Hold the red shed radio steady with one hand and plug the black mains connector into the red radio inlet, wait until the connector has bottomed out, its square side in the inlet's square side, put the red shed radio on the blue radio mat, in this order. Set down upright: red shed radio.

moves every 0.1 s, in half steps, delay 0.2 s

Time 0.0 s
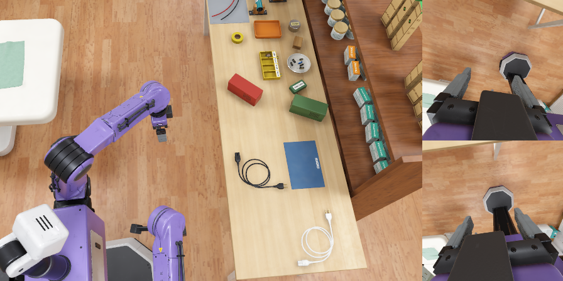C566 R485785294500600500517500401094e486739210 L471797393500600500517500401094e426712328

hold
B501500502
B504500509
B508500518
B512500528
L501502504 B515501537
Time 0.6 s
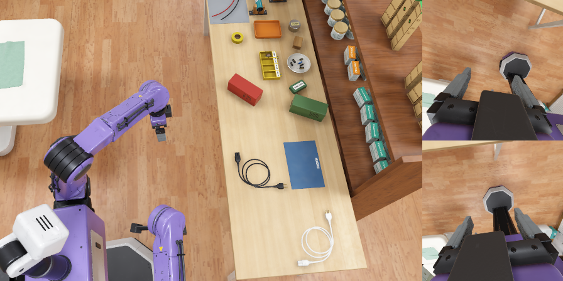C566 R486785296500600500519500402094e489739212 L469796394500600500519500402094e426712329

L500502503 B519501545
R500500503 B522501552
L499500501 B526501559
B528502566
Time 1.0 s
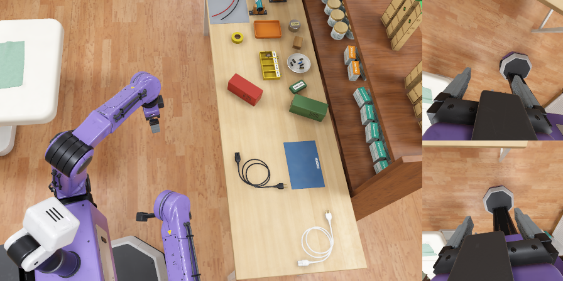C566 R489785308500600500531500405094e503739226 L460797404500600500531500405094e426712334

R500500503 B531502572
B533502576
B535503580
L497500500 B535503584
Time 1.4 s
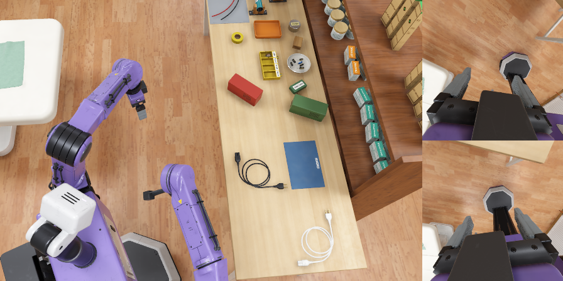C566 R491785329500600500550500413094e521739251 L443797417500600500550500413094e424712341

L497500500 B536503585
B537503584
B537503585
B536503585
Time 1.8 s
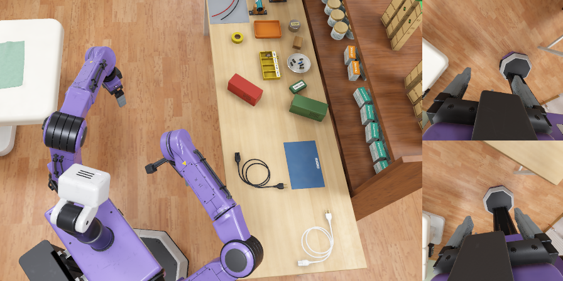C566 R488785354500600500569500428094e536739285 L420797427500600500569500428094e419712349

B536503583
B535503579
B532503575
B530502570
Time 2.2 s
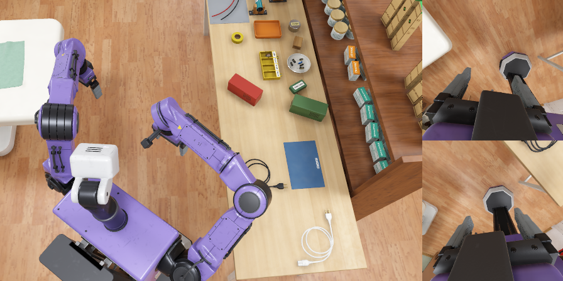C566 R479785377500600500585500447094e542739322 L395797432500600500585500447094e414712355

B528502563
B525502557
R501500499 B521502551
L501500499 B518501542
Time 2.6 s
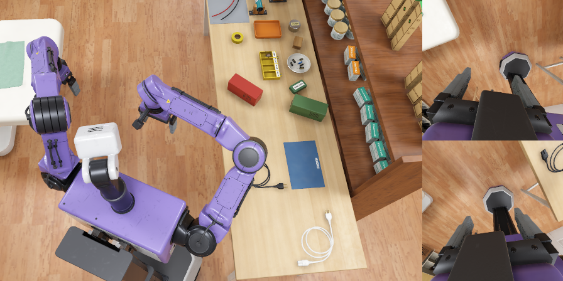C566 R468785393500600500593500464094e540739351 L375797431500600500593500464094e408712360

B515501534
B511501526
L503498500 B507501518
R503500497 L503498500
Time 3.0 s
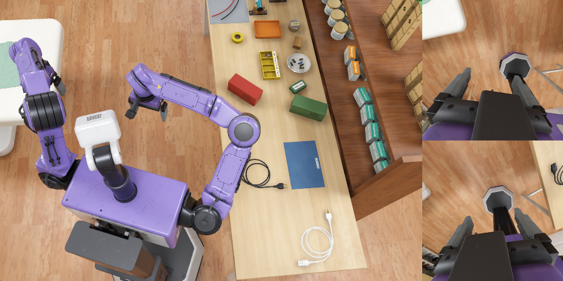C566 R461785401500600500597500474094e537739367 L365797429500600500596500474094e405712362

B502501498
B505501487
B509501476
B513500464
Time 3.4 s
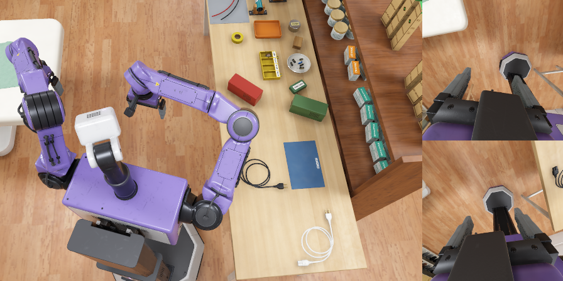C566 R461785402500600500597500474094e538739368 L365797430500600500596500474094e405712363

L504502507 B516500452
R504500501 B520500442
B523499434
L503498500 B525499425
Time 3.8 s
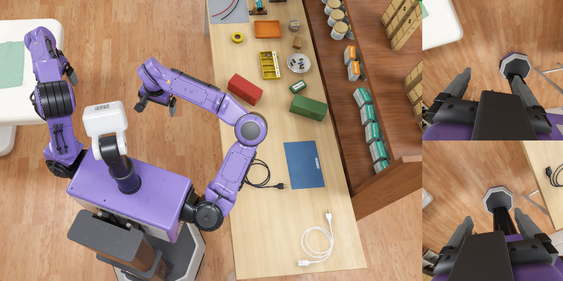C566 R473785406500600500593500463094e545739363 L382797446500600500593500463094e413712374

R503500500 L504500501 B527498418
B529498414
B531498411
R503500500 B531497409
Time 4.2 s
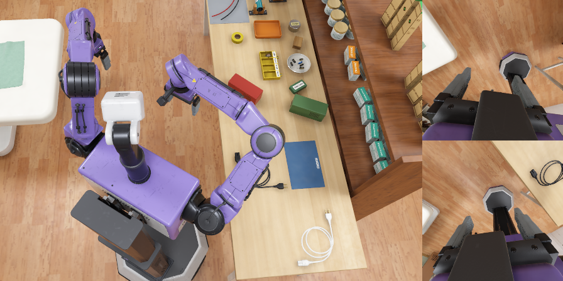C566 R496785409500600500583500444094e558739352 L415797467500600500583500444094e431712390

L501498499 B531497408
B530497411
B529497416
B528497420
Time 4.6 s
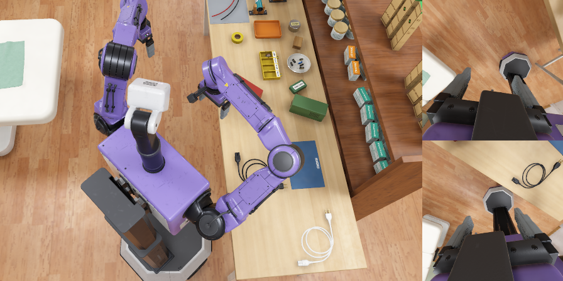C566 R523785407500600500567500426094e568739336 L458797483500600500567500426094e454712404

B526498427
B523498436
B520498444
L496500499 B517498454
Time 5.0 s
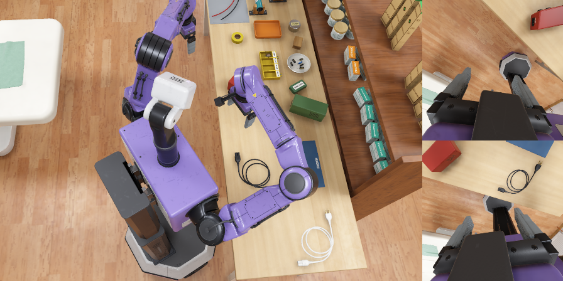C566 R544785399500600500550500414094e574739321 L497797487500600500550500413094e477712411

B513499465
L494500500 B509499477
R496498501 B505499488
R494498503 L493498501
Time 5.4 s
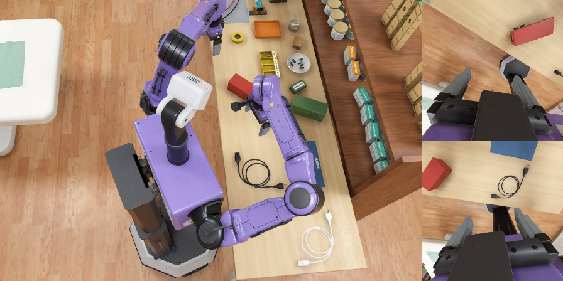C566 R555785393500600500540500409094e576739313 L517797486500600500540500408094e489712413

hold
hold
hold
hold
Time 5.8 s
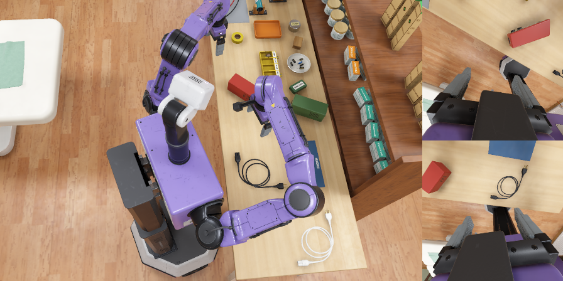C566 R555785393500600500540500408094e576739313 L518797486500600500540500408094e490712413

R499512499500492500500 L513508493499508499500e511504497 B500500500
R494528494500484500500 L525520486497516494500e520506497
R489558492503468500500 L550540473494534492500e518506507
R487582487503454500500 L571556463492548486500e507504524
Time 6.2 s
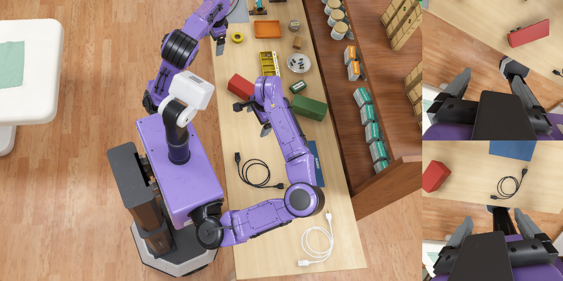C566 R555787393500600500544500410094e577740313 L519798485501600499536499407094e491712413

R483602486503442500500 L589570453492558483500e501502541
R482610484503438500500 L595574451493562479500e501504549
R479612484504436499500 L596578449494564477500
R482612484504436499460 L595580448494564475500
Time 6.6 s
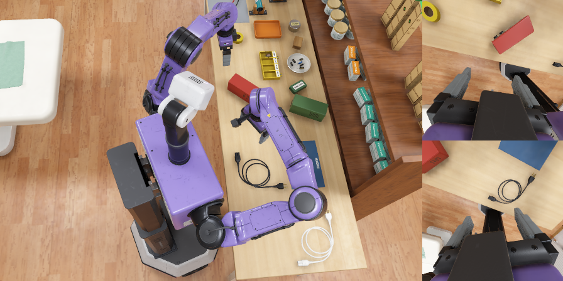C566 R552803391500600502569501428094e581747311 L533809478509599493505493400094e493713418

R482612484504436499460 L593582449497564472500
R483612486504438499470 L591584452500562472500
R483612486504436499500 L581582459501558473500
R484610487504438496500 L565576466501552476500
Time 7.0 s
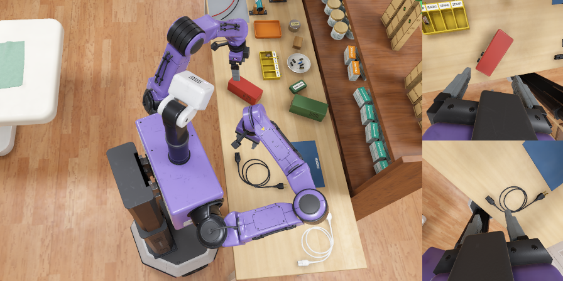C566 R549823388500600504591502459046e585756311 L549823470519597485466493406094e495716431

R486604489504442496500 L545560477503538480500e513532558
R489592492503450497500 L525542486501526484500e508524540
R492568494501462499500 L511522494e504512521
R496544496501474499500 L504508496e500504511
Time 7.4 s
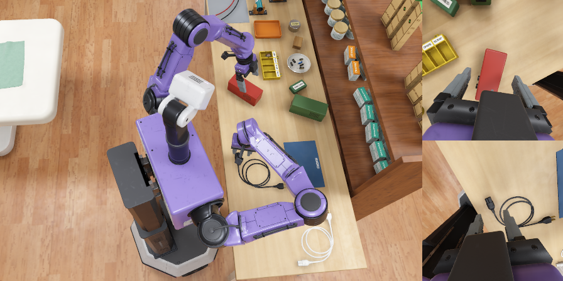C566 R547842386500600506600501494047e587764313 L559835465526594480443499418094e498722441

R499522499501486499500 Le499500504
hold
hold
hold
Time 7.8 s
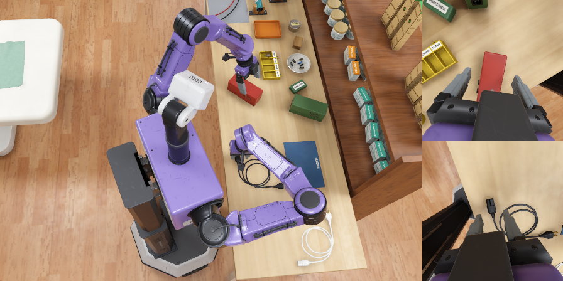C566 R546847386500600506600500506047e588766315 L559836464528594480441500420094e498722443

R497514497 L499524499
R496528496503498500500 L497550497501502501500
R496542496 L497570497
R499544499 L500574500
R500540500500500500500 L500568500
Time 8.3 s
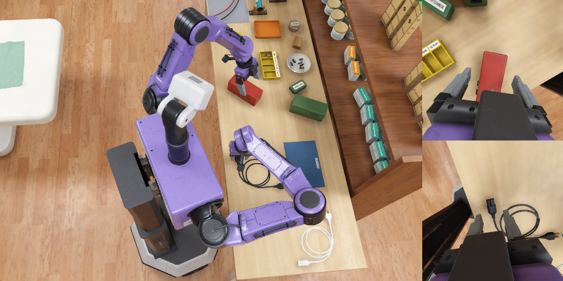C566 R545850386500600507600500507047e588768315 L559841464527594480440500420094e500726446

R499534499 L499556501
R500522500 L497540500
R499516499 L499526499
hold
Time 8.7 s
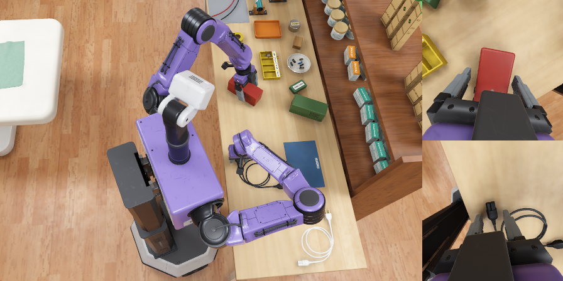C566 R545857386500600507600500507047e588771316 L559852464527594480440500420094e504732452

hold
hold
R500504500499500501460 L500500500500500500460
R500504500499500501460 L500500500500500500460
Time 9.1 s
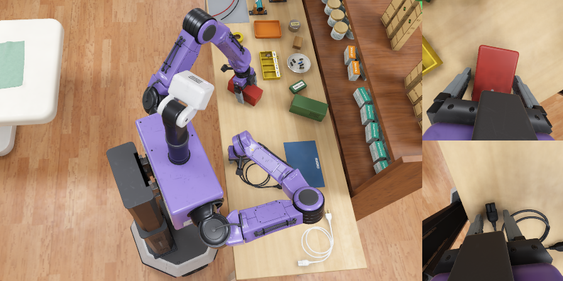C566 R545858385500600508600499507047e588771317 L559855464527594480440500420094e504733453

R499504499500500503470 L500500500500500500460
L500500500500500500460
L500500500500500500490
L500500500500500500490
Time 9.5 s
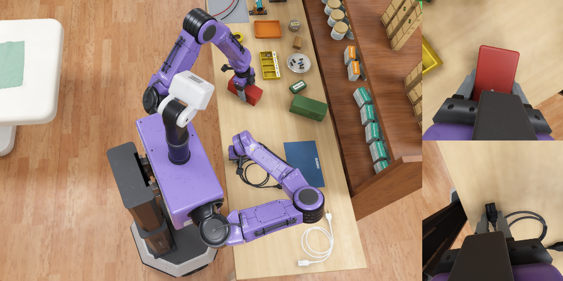C566 R546858386500600507600499507022e588771317 L559855464527594480440500420064e504733453

L500500500500500500490
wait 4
R497494497 L500490500
R497482500501502501500 L500478500497500500500
R499464504514510503500 L503454497490498496500
R501450510531520503500e513500442 L503432492480496494500e460476500
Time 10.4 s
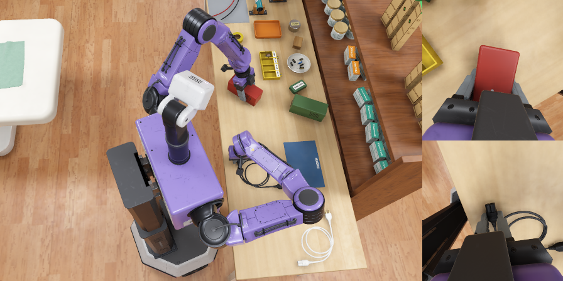C566 R546858385500600507600500507022e588771316 L559854464527594480440500420064e503732452

R506442517545530506500e516512417 L506406483463494489500e442480516
R510438527554534509500e514524410 L511390477448494487500
R517440537558536513500 L520382469438494486500
R521444544559536517500 L527384462435494486500
